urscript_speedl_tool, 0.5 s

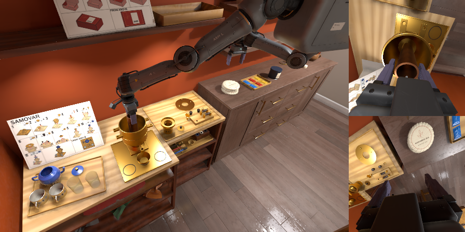R 445 560 1201, 0 100 0, 96 0 28, 94. L -223 692 740, 0 100 0, 51 0 -86, 63. Base. Camera 1732, 2 67 74, 100 -3 0

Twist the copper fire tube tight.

speedl(in_tool([0.000, 0.000, 0.000, 0.00, 0.00, 0.00]), a=5) # right
rq_move(0) # right
speedl(in_tool([0.000, -0.001, 0.003, 0.00, 0.00, -1.61]), a=5) # left
rq_move(85) # left
set_base([0.000, 0.000, 0.000])
